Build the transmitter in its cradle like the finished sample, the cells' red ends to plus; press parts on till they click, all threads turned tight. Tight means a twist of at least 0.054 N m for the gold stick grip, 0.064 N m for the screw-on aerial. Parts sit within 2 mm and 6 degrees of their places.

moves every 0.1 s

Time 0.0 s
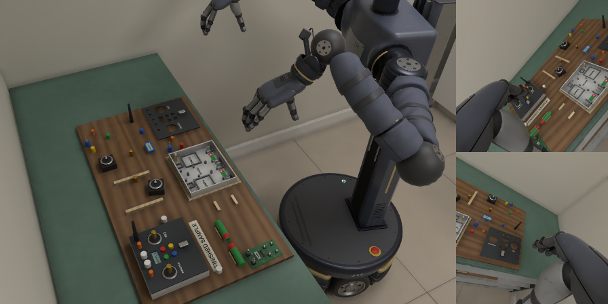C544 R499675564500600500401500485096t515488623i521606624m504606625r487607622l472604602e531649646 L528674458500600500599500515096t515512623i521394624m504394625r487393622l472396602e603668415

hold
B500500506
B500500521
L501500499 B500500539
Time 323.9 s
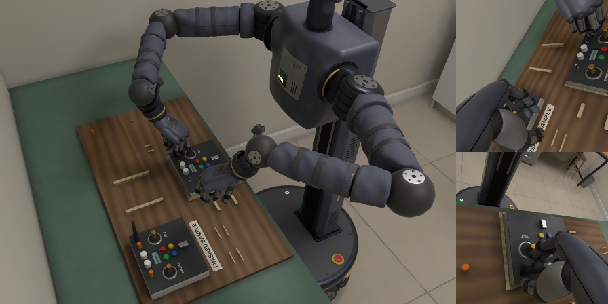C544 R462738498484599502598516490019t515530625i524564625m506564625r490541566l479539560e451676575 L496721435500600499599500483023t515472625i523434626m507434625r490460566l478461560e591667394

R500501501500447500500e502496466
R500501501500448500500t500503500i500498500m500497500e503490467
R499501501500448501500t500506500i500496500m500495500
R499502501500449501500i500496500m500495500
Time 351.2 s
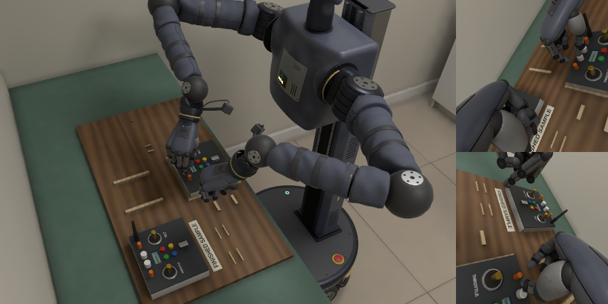C544 R474730473499600498468498405007t515531624i516563626m507543574r490540566l479539559e453655568 L495722437498600500598502482000t521456580i518453624m506456575r490460566l478461559e590668394

R490466525501502499500e505477531 L483507532501504508500
R484474536500503499500e505484543 L478509542502505510500
R480486545500503500500 L476509547503506511500
R479495550501504500500 L476509547503506512500
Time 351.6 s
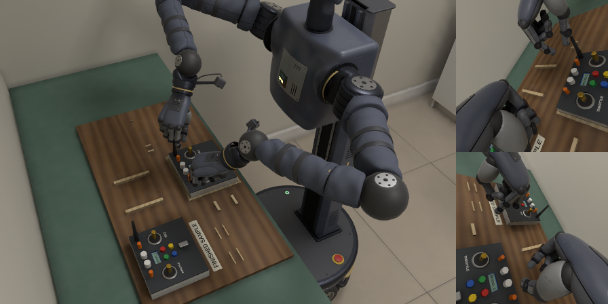C544 R468719488499600498465498406007t515531624i516563626m507543574r490540566l478539560e456648586 L485725454485599503596515475000t521456580i518453624m506456575r490460566l478461559e577670394

R478499551501504499500 L477509544503505512500
R478500551501504500500e516506556 L480509538504505510500
R478500551501504500500e520508554 L487512525503503507500
R478500551501504500500e523512554 L494514512501501504500
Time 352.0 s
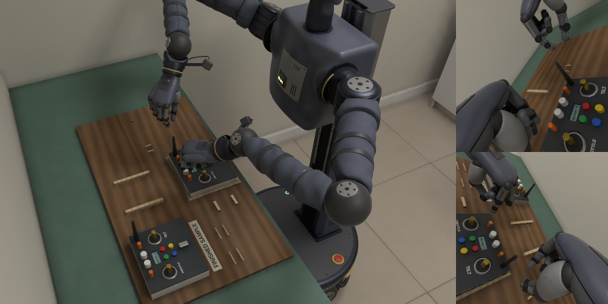C544 R458719510500600499459499409007t515531624i516563626m507543574r490540566l478539560e462651611 L476730470472595509591530470000t521456580i518453624m506456575r490460566l478461559e563679396

R479500550501504500500 L498510503
R481501546501503500500
R485506533501502500500
R491511520
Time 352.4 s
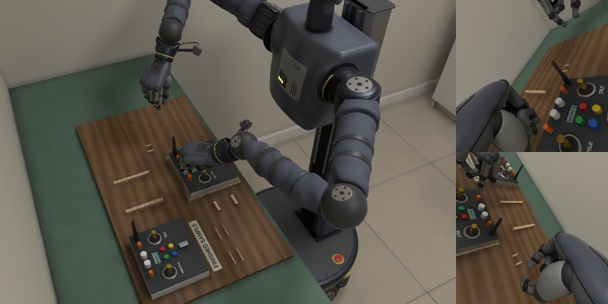C544 R450720529500600499454499411007t515531624i516563626m507543574r490540566l478539560e472659630 L476732471470595509590531470000t521456580i518453624m506456575r490460566l478461559e562682396

R496508508501501500500
hold
R500500500
hold
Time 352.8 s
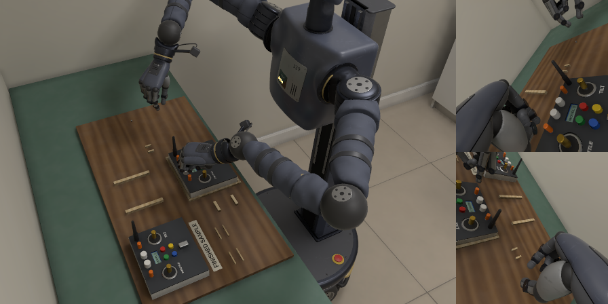C544 R449722531500600500454500411007t515531624i516563626m507543574r490540566l478539560e473661631 L476732471470595509590531470000t521456580i518453624m506456575r490460566l478461559e562682396

L500501501
L500509500500501500500
L500518499
L501517499
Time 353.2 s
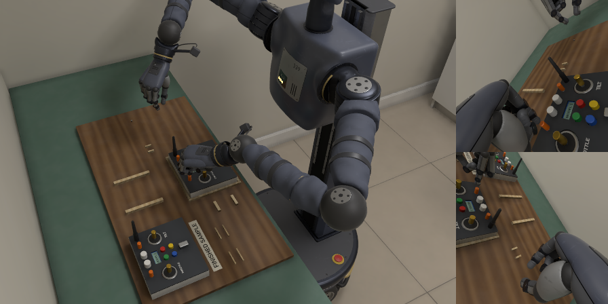C544 R448722532500600500454500411007t515531624i516563626m507543574r490540566l478539560e473661632 L476736471471595510590531469000t521456580i518453624m506456575r490460566l478461559e563684397

L501512499
L502511498
L503515497
L503520496i500501500e502505500
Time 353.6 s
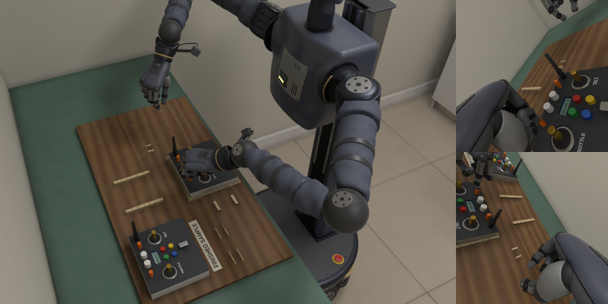C544 R449722532500600500454500411007t515531624i516563626m507543574r490540566l478539560e473660631 L476738471469594510589533469000t521456580i517451625m506456575r490460566l478461559e564686397

L503523495e501506501
L502523496i500503499
L499523497i500505498
L497523496
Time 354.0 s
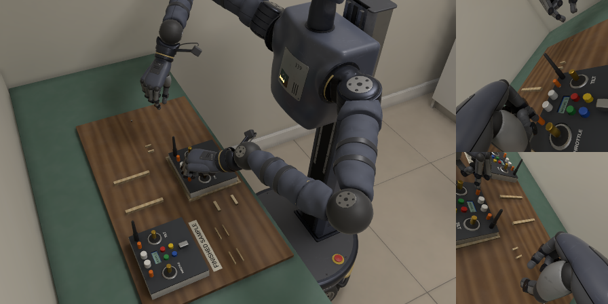C544 R449721532499600500454500411007t515531624i516563626m507543574r490540566l478539560e473660631 L477738471467594511588535468000t521456580i516447626m506456575r490460566l478461559e565686396

L498523495
L500523494i501506498
L501523494i501507498
L501523495
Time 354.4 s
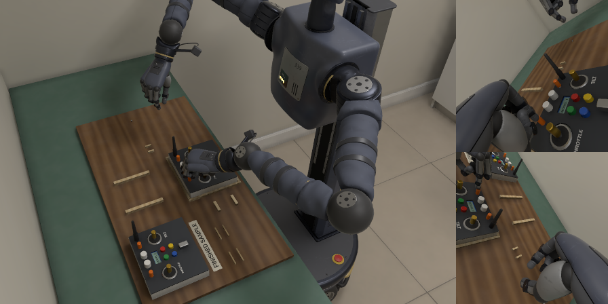C544 R449721532499600500454500411007t515531624i516563626m507543574r490540566l478539560e473661631 L477738470467594511588535468000t521456580i516446626m506456575r490460566l478461559e566686396

L500522497i501509497
L497516498i502511497
L494508499i502511496
L494500500i502511496
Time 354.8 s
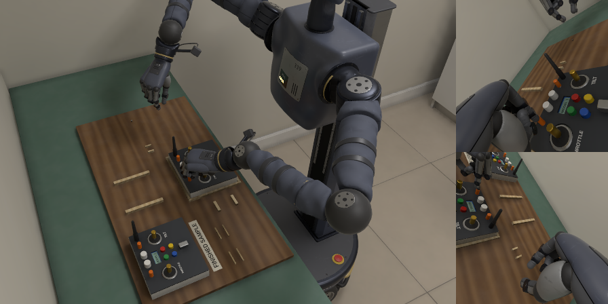C544 R449722532500600500454500411007t515531624i516563626m507543574r490540566l478539560e473661631 L477738471468594511589534469000t521456580i517449625m506457575r490460566l478461559e564686396

L495493502i502510496
L494490511i501506498
L492491519i500499501
L492503517i499495502
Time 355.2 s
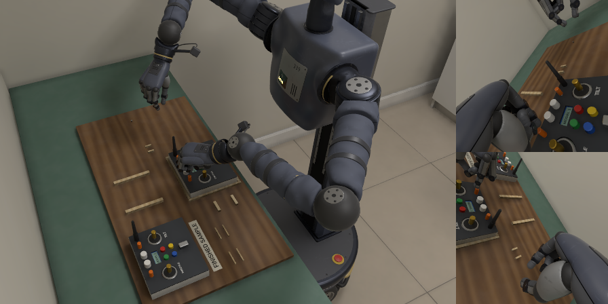C544 R449722531500600500454500411007t515531624i516563626m507543574r490540566l478539560e473661631 L474735474470595510590531469000t521456580i518458622m506457575r490460566l478461559e558684398

L494513511
R500501499 L498514505
L502511500
L504511497e503504500
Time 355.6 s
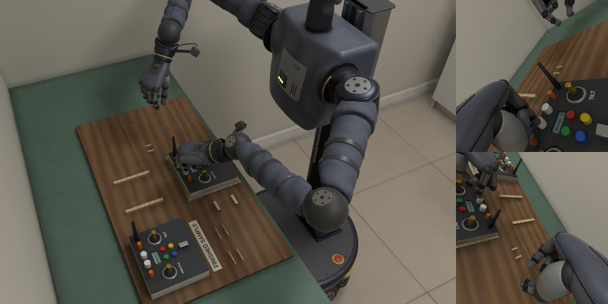C544 R449722531500600500454500411007t515531624i516563626m507543574r490540566l478539560e473660631 L473739478470595510590532469000t521456580i518454624m506457575r490460566l478461559e555688400

L503515496i499498501e503504500
L502519495
L503523495i499498501
L502524495
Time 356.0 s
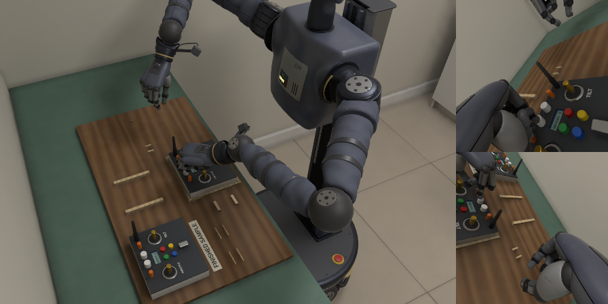C544 R449721532499600500454500411007t515531624i516563626m507543574r490540566l478539560e473660631 L474739478467594511588534468000t521456580i517450625m506457575r490460566l478461559e557689399

L499523496i500502499
L497523496i500502500
L498523495i500502500
L500523494i500501500
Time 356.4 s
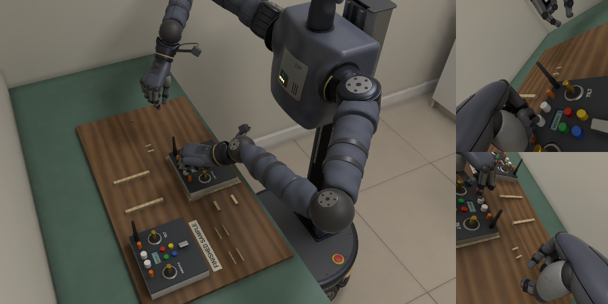C544 R449722532499600500454500411007t515531624i516563626m507543574r490540566l478539560e473660631 L474739478467594511588535468000t521456580i517449625m506456575r490460566l478461559e557689399

L501523494i501503499
hold
L499522496i501506498
L497516498i500506498
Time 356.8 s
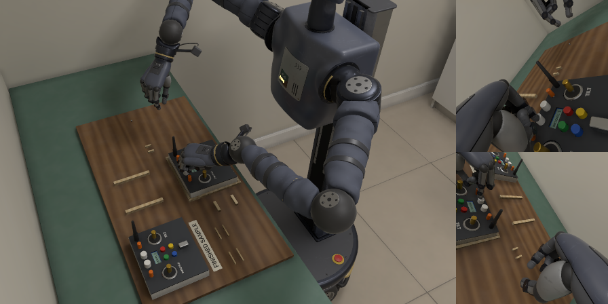C544 R449721532499600500454500411007t515531624i516563626m507543574r490540566l478539560e473660631 L474739477467594511588535469000t521456580i517447626m506456575r490460566l478461559e558689399

L495509499i501508497
L494501500i501509497
L495493502i501505498
L494490509i500504499
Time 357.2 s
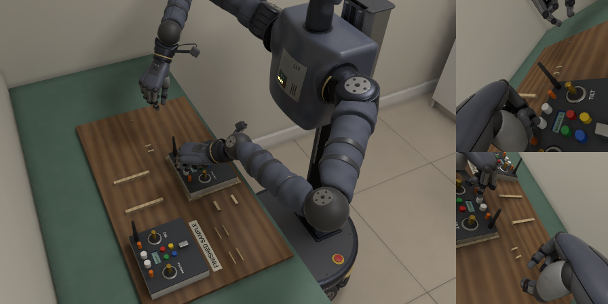C544 R448722531500600500454500411007t515531624i516563626m507543574r490540566l478539560e473661631 L472738478470595510590531469000t521456580i518455623m506457575r490460566l478461559e555687400

L492492516i500499501
L493501515
L495509510i500497501e488505507
L498511504i500498501
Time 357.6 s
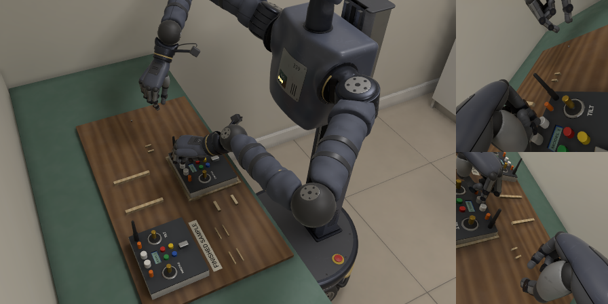C544 R448722531500600500454500411007t515531624i516563626m507543574r490540566l478539560e473661631 L469738484471595510590531469000t521456580i518455624m506457575r490460566l478461559e548688403

L501509500
L503511498i499498501
L503516497
L503520496i499499500
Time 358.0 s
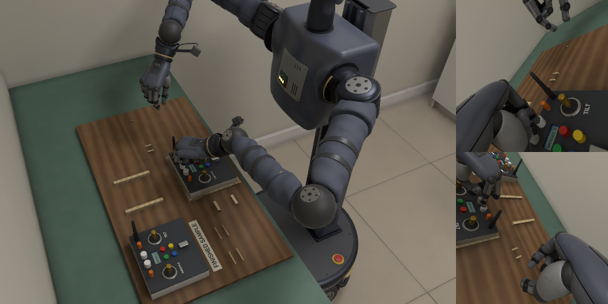C544 R449721532499600500454500411007t515531624i516563626m507543574r490540566l478539560e473660631 L470739484469594510589533469000t521456580i517451625m506457575r490460566l478461559e549690403

L503523495
L502523496i500501500
L500523497
L498523496
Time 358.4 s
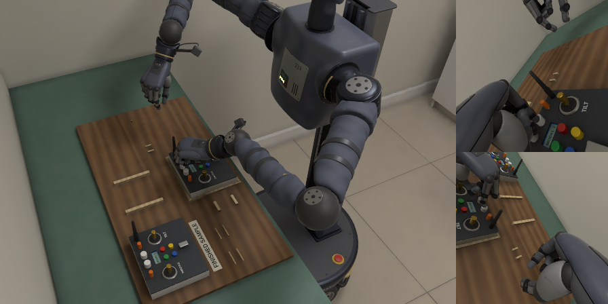C544 R449721532499600500454500411007t515531624i516563626m507543574r490540566l478539560e473661631 L471739484467594511588535469000t521456580i517449625m506457575r490460566l478461559e550691402

L498523495
L500523494
L501523494i500503499
L501523495i501505499
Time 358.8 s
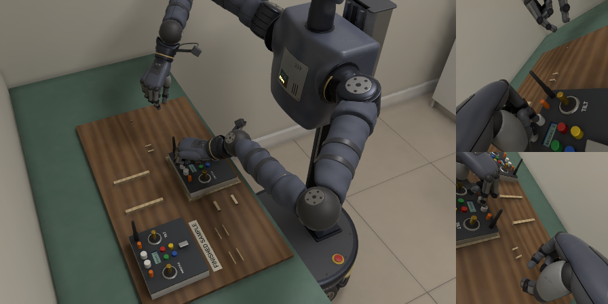C544 R449721532499600500454500411007t515531624i516563626m507543574r490540566l478539560e473661631 L471739484467594511588535468000t521456580i517448626m506456575r490460566l478461559e551691402

L500522497i501506498
L497516498i501507498
L495508499i501507498
L495500500i501507498
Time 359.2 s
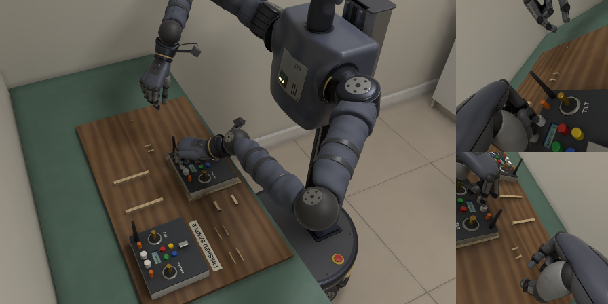C544 R449722532500600500454500411007t515531624i516563626m507543574r490540566l478539560e473661631 L470739484468594511589533469000t521456580i517451625m506457575r490460566l478461559e550691402

L496493501i501507498e491487502
L498492501e494489501
Li500499500
Li499497501
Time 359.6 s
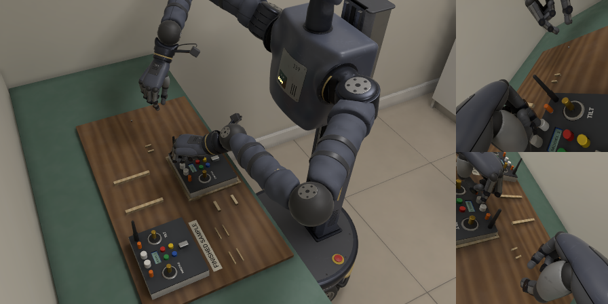C544 R449722531500600500454500411007t515531624i516563626m507543574r490540566l478539560e473661631 L469737484470595510590531469000t521456580i518457623m506457575r490460566l478461559e547688403

Li499496502
L499500501i500498501
L495497509i500499500
L491494516
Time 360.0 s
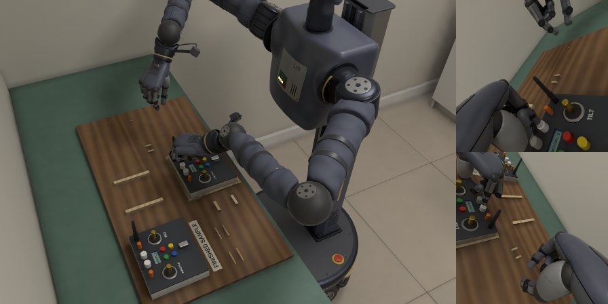C544 R449722531500600500454500411007t515531624i516563626m507543574r490540566l478539560e473661631 L468736486470595510590531469000t521456580i518453624m506457575r490460566l478461559e545688404

L491499516
L494507511
L498510505i500498501
L501509500
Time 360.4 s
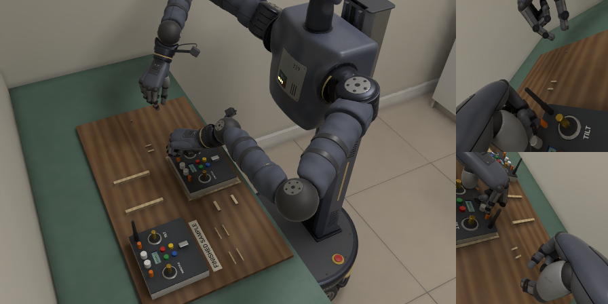C544 R448722531500600500454500411007t515531624i516563626m507543574r490540566l478539560e473661631 L465738491470595510590531469000t521456580i518455624m506457575r490460566l478461559e540690407

L503511498
L503516497i499498501
L503520496
L503523496
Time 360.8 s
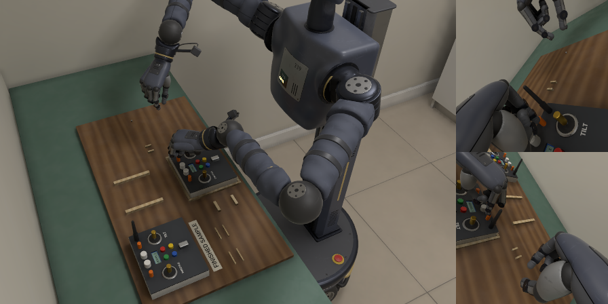C544 R449721532499600500454500411007t515531624i516563626m507543574r490540566l478539560e473660631 L467738490468594511589534469000t521456580i517451625m506457575r490460566l478461559e542692407

L501523496i500499500
L499523497
L498523496i500501500
L498523495i500501500
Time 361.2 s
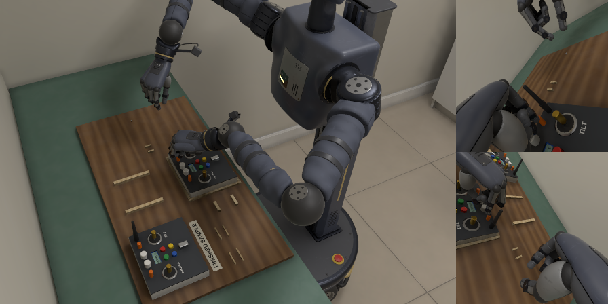C544 R449721532499600500454500411007t515531624i516563626m507543574r490540566l478539560e473661631 L467738490467594511588535469000t521456580i517450625m506457575r490460566l478461559e543693406

L500523494
L501523494i500503499e500503501
L500523496
L499522498i501506498
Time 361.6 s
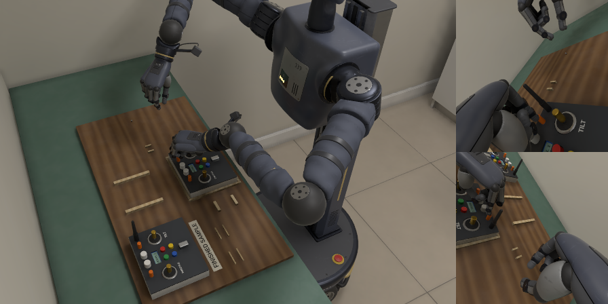C544 R449721532499600500454500411007t515531624i516563626m507543574r490540566l478539560e473660631 L468738490467594511588535469000t521456580i516447626m506456575r490460566l478461559e543692406

L497516499
L495509499
L494501500i501506498
L497493501499500497500i501506498
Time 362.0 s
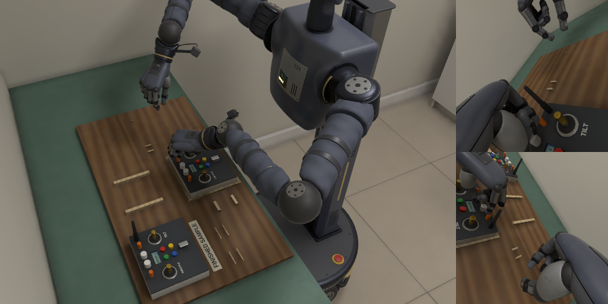C544 R449722531500600500454500411007t515531624i516563626m507543574r490540566l478539560e473661631 L466738490469595510589532469000t521456580i517452625m506457575r490460566l478461559e541690407

L507493500499504499500i501506498
L519497498499510500500i500501500
L529503495500515500500i500498501
L532505494501517500500i499496501e528486484
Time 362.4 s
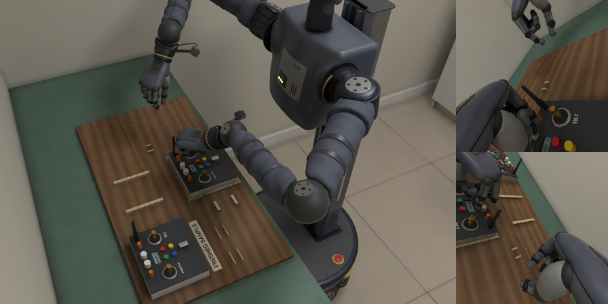C544 R449722531500600500454500411007t515531624i516563626m507543574r490540566l478539560e473660631 L473737490472595513585531457000t521456580i518454624m506456575r490460566l478461559e547687403

L524509495500512500500
L512512498500506499500
L505513500500503499500i500498501
L502511499i500498501
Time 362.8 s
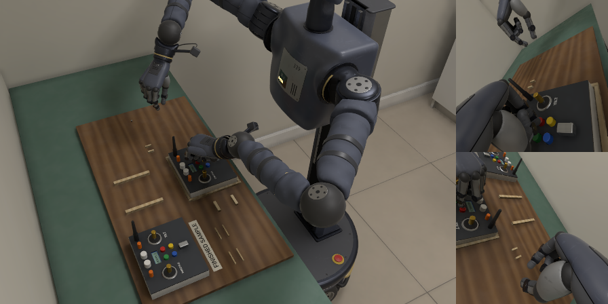C544 R448722531500600500454500411007t515531624i516563626m507543574r490540566l478539560e473660631 L480741489474595517579531447000t521456580i518454624m506457575r490460566l478461559e553685400

L502511497
L503515496i500498500
L502519496
L502523496
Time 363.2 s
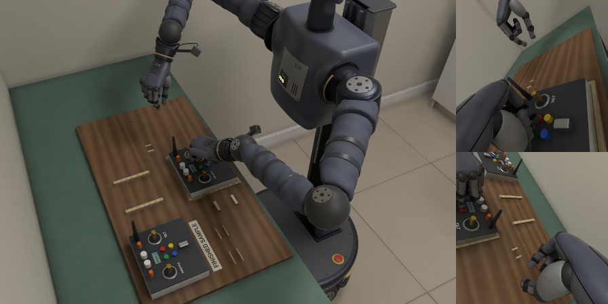C544 R449721532499600500454500411007t515531624i516563626m507543574r490540566l478539560e473660631 L481741488472594518578533446000t521456580i517450625m506457575r490460566l478461559e555687400

L501523497i499500500
L500523497
L498523497
L498523496i500503499
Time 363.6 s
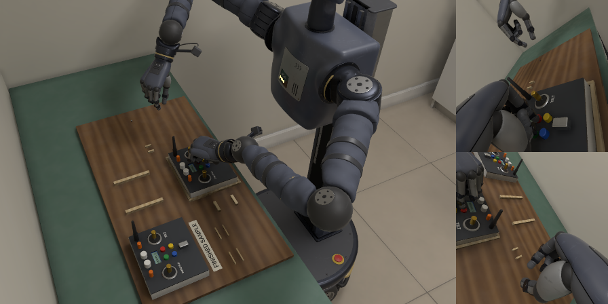C544 R449722532499600500454500411007t515531624i516563626m507543574r490540566l478539560e473660631 L482742488471594519577535447000t521456580i517449625m506456575r490460566l478461559e556688399

L499523495
L500523495i500504499
L500523496
L499521498i501506498
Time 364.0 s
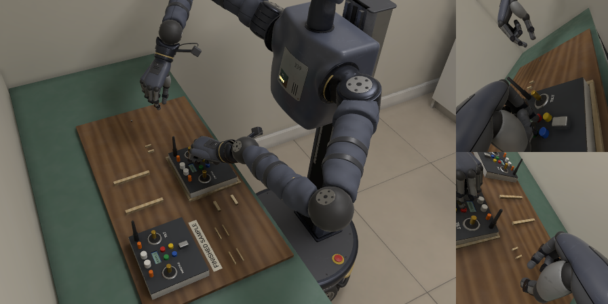C544 R449722532499600500454500411007t515531624i516563626m507543574r490540566l478539560e473660631 L482742488471594519577535446000t521456580i516447626m506456575r490460566l478461559e556688399

L497515499i501508498
L494508500i501509497
L493500501i502511496
L496493502i501508497
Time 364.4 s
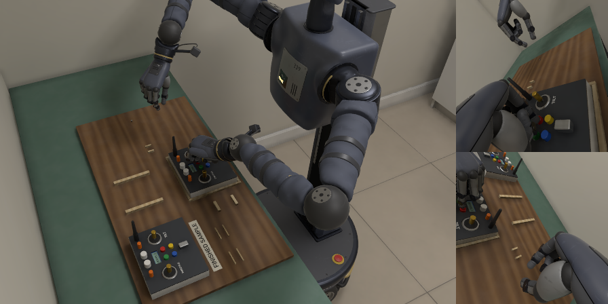C544 R449722532500600500454500411007t515531624i516563626m507543574r490540566l478539560e473661631 L481741488473595518578532447000t521456580i517452624m506457575r490460566l478461559e554686400

L505490505i501506498e495491501
L513492507i500499500
L512501506i499496502
L507508503i500498501
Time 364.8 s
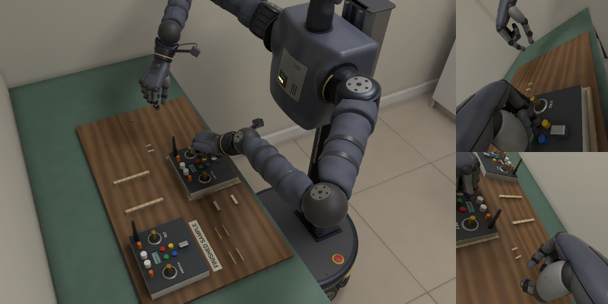C544 R449722531500600500454500411007t515531624i516563626m507543574r490540566l478539560e473660631 L484739491474595517579531447000t521457580i518456623m506457575r490460566l478461559e554685400

L504511501
L503510499i500498501
L502511498i499498501
L502515497
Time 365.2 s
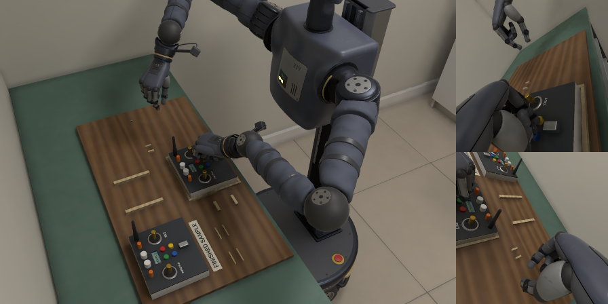C544 R449722531500600500454500411007t515531624i516563626m507543574r490540566l478539560e473660631 L485741491473595517578532447000t521456580i517452625m506457575r490460566l478461559e555688400

L503519496
L502523496
L500524497
hold
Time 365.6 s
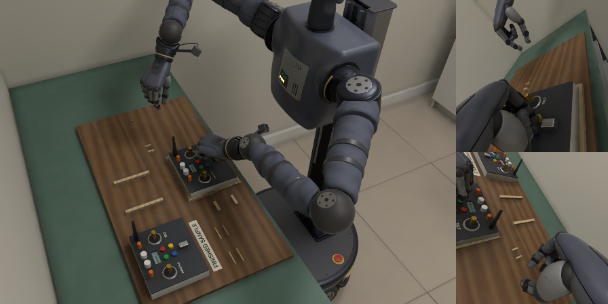C544 R449721532499600500454500411007t515531624i516563626m507543574r490540566l478539560e473660631 L487741491471594519577535447000t521456580i516448626m506457575r490460566l478461559e557690399

L498523497
L497523496
L498523496i501505498
L500523496i501506498
